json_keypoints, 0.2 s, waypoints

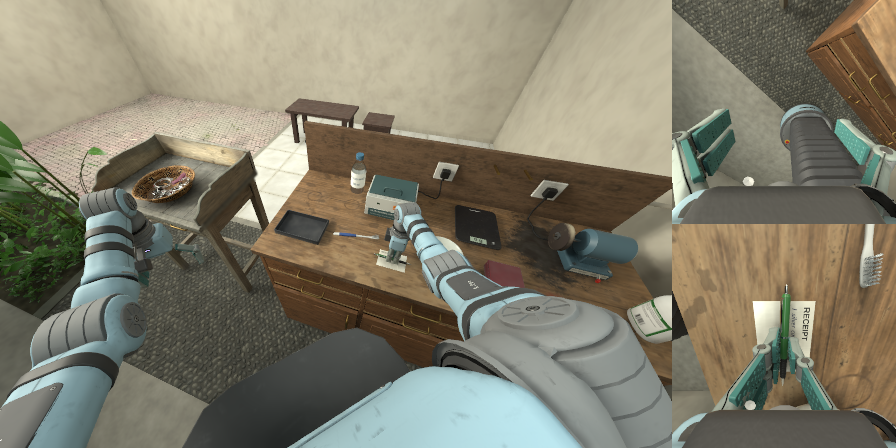R 417 -431 24, 0 0 -100, 70 -71 0, 10. L 552 212 206, 0 0 -100, 0 -100 0, 120. Camera 92 -35 727, 60 -29 -74, -44 -90 0
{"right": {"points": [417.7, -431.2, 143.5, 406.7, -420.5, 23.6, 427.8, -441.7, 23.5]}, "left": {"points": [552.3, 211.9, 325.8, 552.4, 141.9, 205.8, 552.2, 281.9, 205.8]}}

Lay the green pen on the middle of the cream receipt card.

{"right": {"points": [418.0, -430.3, 141.1, 408.7, -421.1, 21.1, 427.1, -439.7, 21.1]}, "left": {"points": [552.0, 211.8, 326.0, 552.1, 141.8, 206.1, 551.9, 281.8, 206.0]}}
